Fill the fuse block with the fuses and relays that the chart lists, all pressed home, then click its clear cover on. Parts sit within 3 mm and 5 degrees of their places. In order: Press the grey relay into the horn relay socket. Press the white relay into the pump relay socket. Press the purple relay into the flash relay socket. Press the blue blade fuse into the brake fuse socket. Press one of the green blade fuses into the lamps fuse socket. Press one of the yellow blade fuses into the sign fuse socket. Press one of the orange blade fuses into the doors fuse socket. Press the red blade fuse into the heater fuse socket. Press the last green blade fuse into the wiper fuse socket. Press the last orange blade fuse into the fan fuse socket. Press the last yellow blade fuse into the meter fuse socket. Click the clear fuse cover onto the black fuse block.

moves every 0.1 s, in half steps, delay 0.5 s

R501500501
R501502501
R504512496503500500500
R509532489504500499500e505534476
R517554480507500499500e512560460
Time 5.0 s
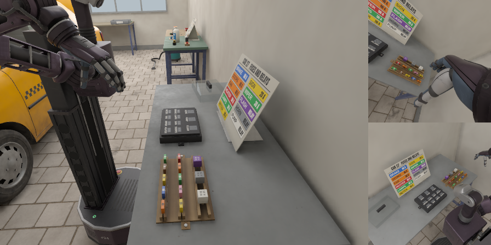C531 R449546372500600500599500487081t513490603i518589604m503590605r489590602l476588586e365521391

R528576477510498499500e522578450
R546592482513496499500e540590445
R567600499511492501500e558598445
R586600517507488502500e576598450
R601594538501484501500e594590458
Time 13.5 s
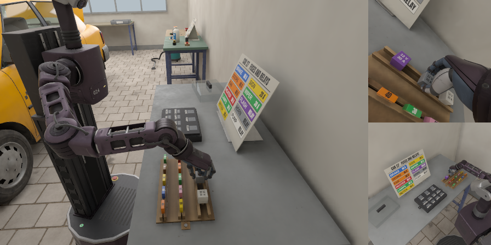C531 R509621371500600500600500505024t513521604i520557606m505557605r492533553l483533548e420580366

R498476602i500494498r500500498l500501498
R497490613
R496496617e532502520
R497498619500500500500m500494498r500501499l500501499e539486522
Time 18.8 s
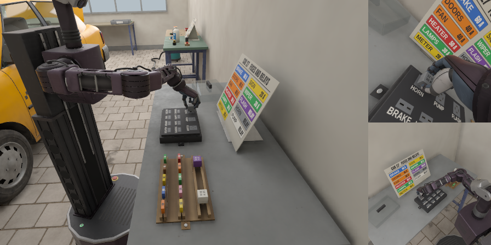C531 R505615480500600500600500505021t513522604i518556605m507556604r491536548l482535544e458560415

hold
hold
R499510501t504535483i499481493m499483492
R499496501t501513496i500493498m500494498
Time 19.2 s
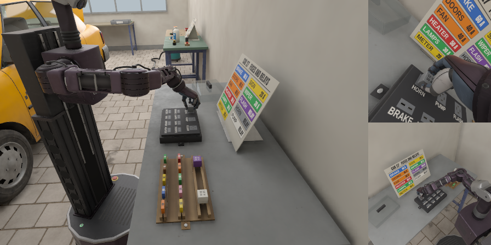C531 R505617480501600500600499506021t513522604i518556605m505556604r491536547l481535543e459560415

R500494503t500499500i500501500m500501500
R499494501t500497500i500503500m500503500
Rt500496500i499505500m500505500
Rt500494500i500507500m500507500r500500501l501499503
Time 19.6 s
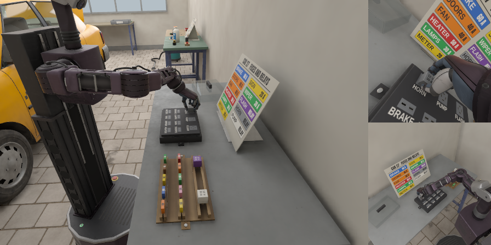C531 R505618480501600500600499505021t513522604i518556605m505556604r491536547l481535543e459561415

Rt500496500i501504500m500504500r500498505l500499503
Rt499499500l501498505
Rr500499502l500500503
R499494501t500499500i501502500m500502501r500500502l500500502
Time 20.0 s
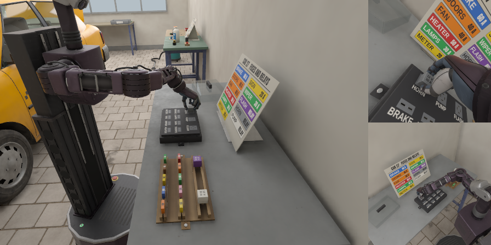C531 R505617480500600500600500505028t513518604i518559605m506559604r491536547l481535543e459560415

R499484501l500500501e499478499
R499472499t500498500l500500501e497460497
R498464491r500500502l501500501e496458493
R500466476l501500501e491470475
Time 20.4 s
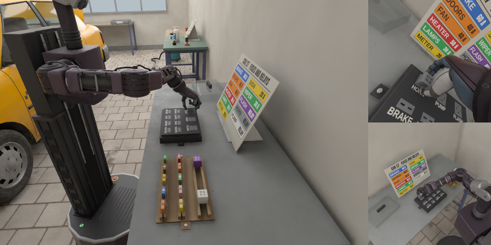C531 R505617480500600500600500505035t513515604i519563605m506563604r491534552l482533547e459560415

R501478456r500500502e488482463
R500490435l500500501e480492442
R499496415e472494428
R499498401e464496419
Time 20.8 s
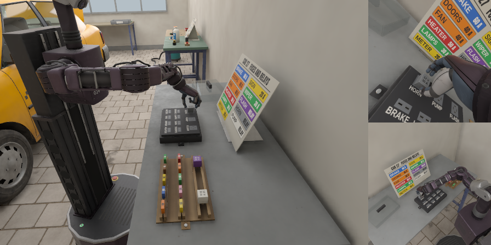C531 R505612479500600500600500506039t513513604i520565605m506565605r491534553l482533549e458554415

R500498392e459496419
R501498394e454510420
R501498391
R501502391
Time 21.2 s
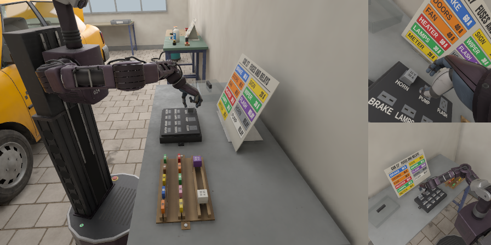C531 R505609469500600500600500505039t513513604i520565605m506565605r491534555l482533550e456552408

R500500392
R500500392
R501498391e445498448
R501500391e450500456
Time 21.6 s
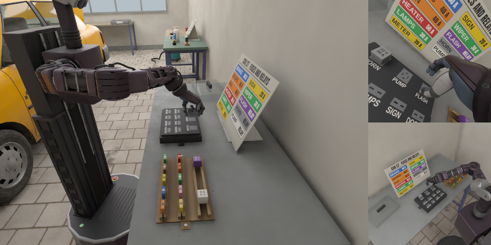C531 R506609447500600500600500505039t513513604i520565605m506565605r491534555l482533550e448552391

R503498393e452500462
R501500394e452506465
R500498392e458504471
R501502394
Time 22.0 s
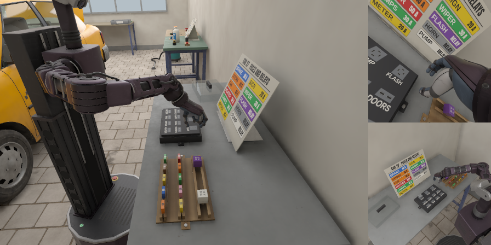C531 R507609422500600500600500505039t513513604i520565605m506565605r491534555l482533550e435554374

R501506391
R501516391
R501528391
R501530394
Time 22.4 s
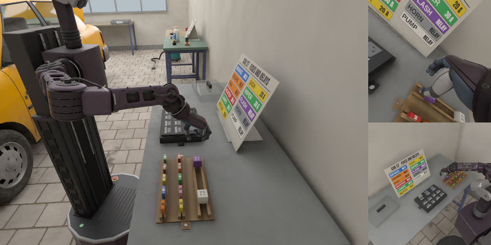C531 R508609402500600500600500505039t513513604i520565605m506565605r491534555l482533550e428554369

R499522398
R500512408
R501504426
R500500449
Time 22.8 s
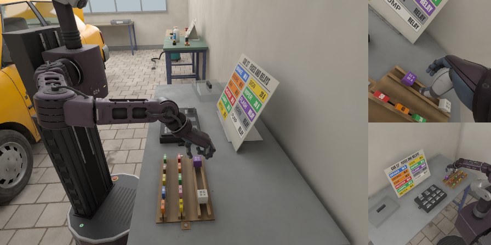C531 R509612377500600500600500505039t513513604i520565605m506565605r491534555l482533550e421558364

R499498469
R499498484
R500498494e503494503
hold
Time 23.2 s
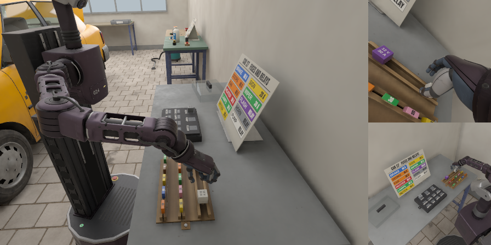C531 R510616358500600500600500505039t513513604i520565605m506565605r491534555l482533550e422563365

hold
hold
hold
R500510500
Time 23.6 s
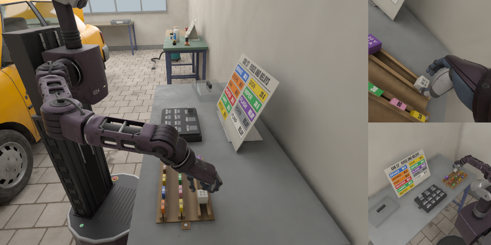C531 R510616353500600500600500505039t513513604i520565605m506565605r491534555l482533550e423564365

R500520500
R500528500
R499526501t500505500i500495500m500495500
R497518503
R498506504500500500500i500495500m500494500
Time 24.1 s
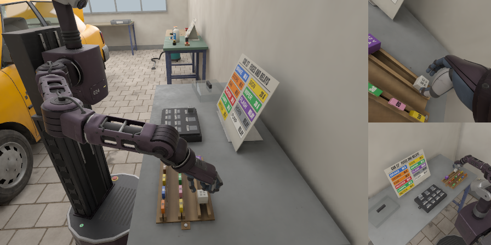C531 R510616353500600500600500505039t513513604i520565605m506565605r491534555l482533550e423563365

Rt500504500i500495500m500494500
Ri500496500m500494500
Rt500504500i500495500m500494500
Rt500499500i500495500m500499499
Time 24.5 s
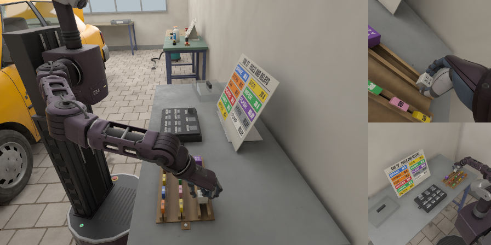C531 R511622352500600500600500505035t513515604i520563605m506563606r491534555l482533550e424566366

Rt500501500i500499500m500498499
Rt500507499i500499500m499496499
Rt501513498i499497499m499494499r500500498l500500498
R499492501t501516496i499495498m499493497l501500498
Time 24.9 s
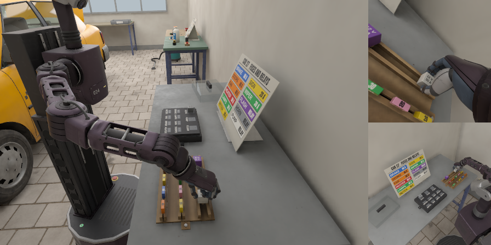C531 R511622352500600500600500505026t513518605i520557605m506556606r491534555l482533550e424566366

R499482501i499494498r500500498
R498464510i499492498m500491497r500500498l501500498
R499448523r500500498
R499436541r500500498l500500498
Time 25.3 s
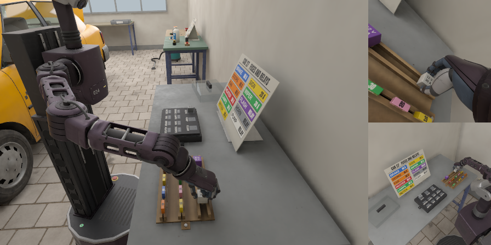C531 R511622352500600500600500505024t513518605i520556606m505555606r491534555l482533550e424566366

R497436559
R497446581t501515497i500494498r500500498l500500498e486458494
R497464598
R497480610
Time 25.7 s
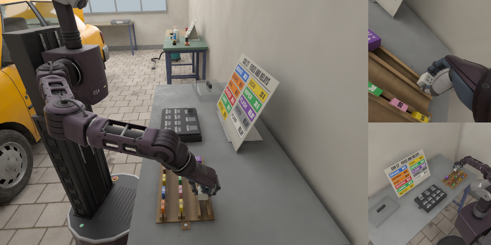C531 R511616354500600500600500505023t513519604i520555605m505555606r492534552l482533547e423563365

R496490614r500501498l500501498
R497496616
R497498616
R499500615e533484521
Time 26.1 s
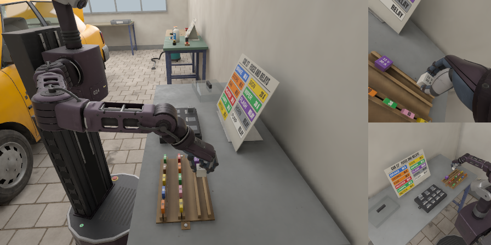C531 R510606366500600500600500505023t513519604i520555605m505554606r492534550l482533545e421557364

R497498616r500501499l500501499
R497498616
R496498614
R496500614
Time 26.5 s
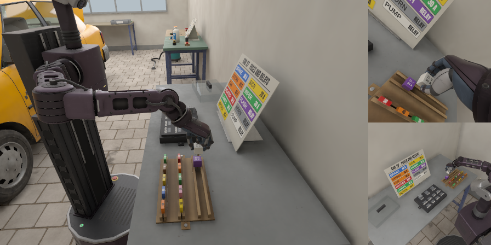C531 R509605389500600500600500505023t513519605i520555605m505554606r492535548l482534543e422553365

R496498614e549490545
R499498615e554492554
R499498615e554492559
R497500613e552496563
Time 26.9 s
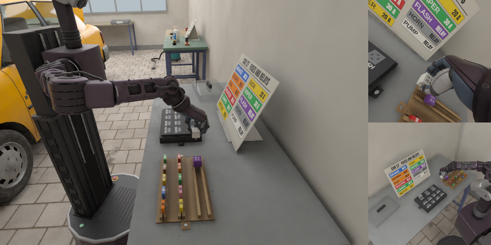C531 R508605412500600500600500505023t513519605i520555605m505554606r492535547l482535542e429551370

R496500606e546498563
R497500595e542496564
R496504579
R497514556
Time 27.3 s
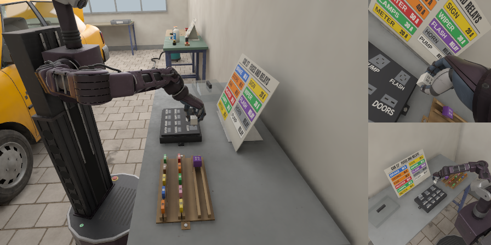C531 R507605434500600500600500505023t513519605i520555605m505554606r492536547l482535542e440549380

R498528537
R498534518
R498530507
R499520501
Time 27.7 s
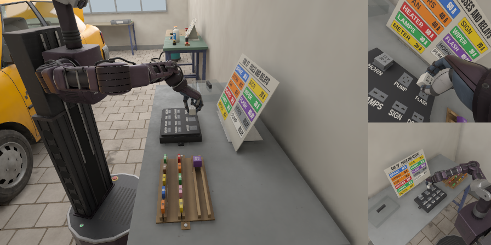C531 R506605456500600500600500505023t513519605i520555605m505554606r492536547l482535542e451548396

R499510501
hold
R499500501
hold
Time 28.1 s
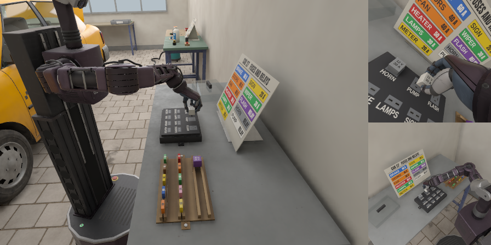C531 R506611461500600500600500505023t513519605i520555605m505554606r492536547l482535542e453552400

hold
hold
R500502503
R500508503
R500514503497500500500
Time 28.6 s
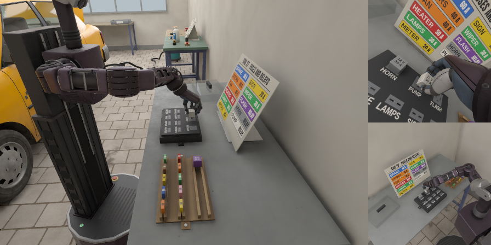C531 R506613461500600500600500505023t513519605i520555605m505554606r492536547l482535542e453554400

R499516501
R499510501
hold
hold
Rt502527491i498488497m499487494l500499501
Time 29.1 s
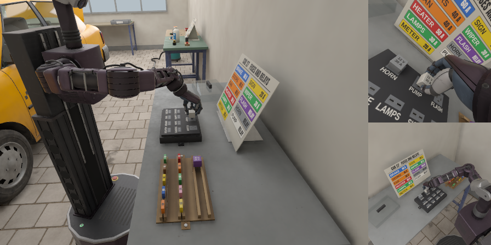C531 R506614461500600499600500505023t513519605i520555605m505554606r492536547l482535542e453554400

R497504503t504541480i497481492m499480489r500500501
R497508503t506546474i496477490m498476487
R499514501m500476487r500501500
R499520501t507546473i495477490l500501500
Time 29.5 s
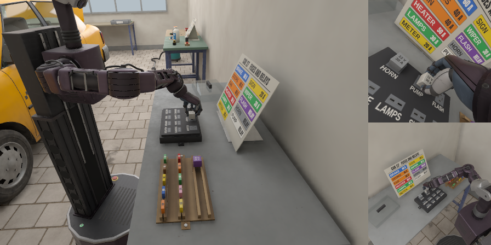C531 R506615461500600499600500505023t513519605i520555605m505554606r492536547l482535542e454555400

R497526503
R498534504
R498536504
R499536501
R499534501500498503500
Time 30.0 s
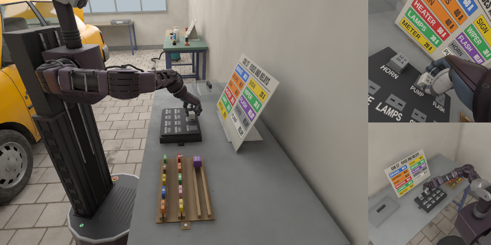C531 R506616461500600499600500505021t513519605i525553605m506554605r492536548l481534543e454555400

hold
hold
R497510503t503526491i496489496m499487495
R497498503t499500500i500499500m500499500e499488499
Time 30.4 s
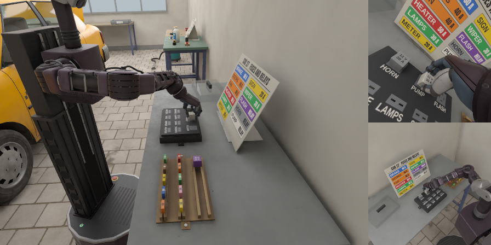C531 R506618461501600499600499505021t512520604i524553605m506554605r492536548l481535543e454557401

R497494503t500498500i501502500m500502500
R497494503t500496500i501504500m500504500
Rt500494500i500508500m500508500r500500501l500500501
Rt500496500i498508500m499508500r500497503l501498503
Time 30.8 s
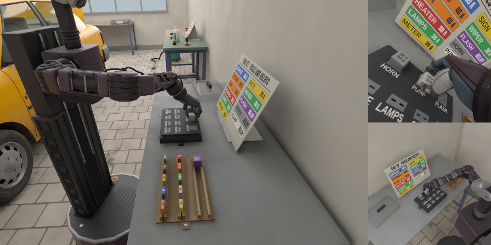C531 R506618461501600499600499505021t512520604i523554605m506554605r492536548l481535543e454557400

Rt500499500i497505500m499505500r500499503l500499503
Rt500502500m499501500r500497504l501498505
Ri498500500r500498503
R499494501t500499500i499502500m500502500r500498503
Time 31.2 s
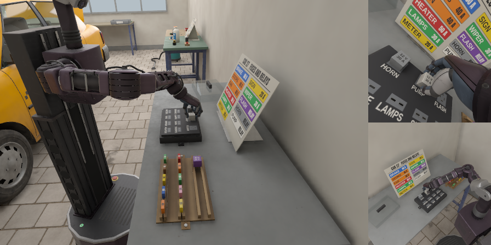C531 R506617461500600499600500506031t512515604i524558605m506558605r492536548l481535543e454556400

R499484501r500500502
R499472499l500500501
R499464490
R500466476r500501501
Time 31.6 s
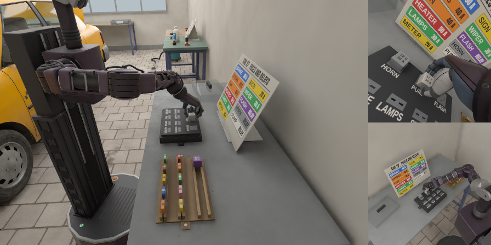C531 R506617461500600499600500506036t512514604i521563605m505563605r492534552l482533548e454556400

R499476457
R497488438
R498496418e461494439
R499498404e454498434
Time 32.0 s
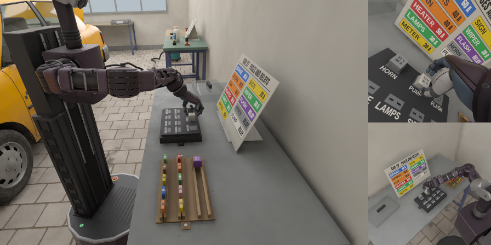C531 R506612460500600499600500506039t512513604i520565605m505565605r492533554l482533550e453553399

R500500395e448498434
R500502392500502500500e446504438
R498506391e445506442
R498516391e449514449
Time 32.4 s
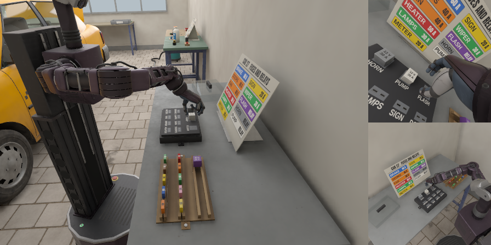C531 R507609448500600499600500506040t512513604i520565605m505565605r492534555l482533550e448551390

R500528392500500500500e453520457
R501532394e456518464
R499524398
R499512406
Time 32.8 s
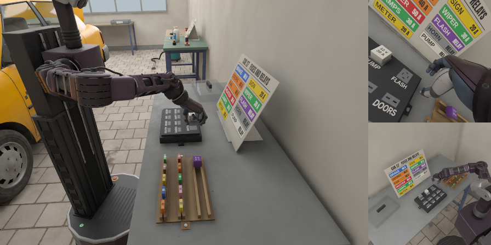C531 R507609429500600500600500505040t512513604i520565605m505565605r492534555l482533550e440551380

R498504423
R500500446
R500498467
R499498484500500500500
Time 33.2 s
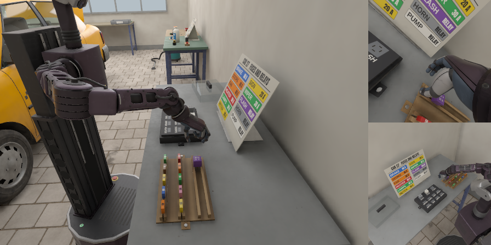C531 R508615404500600500600500505040t512513604i520565605m505565605r492534555l482533550e428555369

R497498494
R499498499
hold
hold
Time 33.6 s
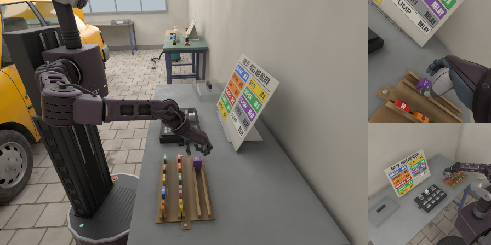C531 R508616391500600500600500505040t512513604i520565605m505565605r492534555l482533550e424556366

hold
R499510501
R500522500
R500530500
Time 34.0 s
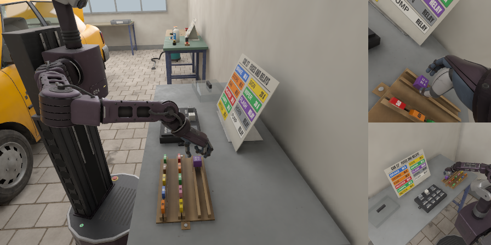C531 R508616390500600500600500505040t512513604i520565605m505565605r492534555l482533550e423556366

R500526503t500505500i500496500m500495500
R500516503
R499508501i500496500m500495500
R499502501t500504500i500496500m500494500
Rt500504500i500496500m500495500
